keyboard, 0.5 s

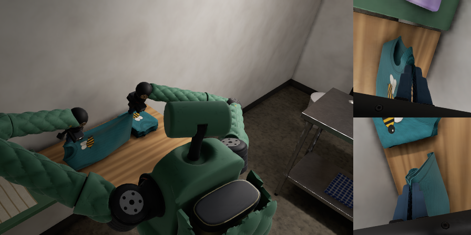R -113 1091 1496, -31 90 30, 65 43 -62, 3. L -379 1090 1213, -31 90 29, -66 -43 62, 4. Camera 2153, 8 59 80, 99 -13 0

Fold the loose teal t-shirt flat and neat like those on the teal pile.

R> d34 f46 s31 i2 j3 x2 L> d34 f46 s32 i3 j3 z2
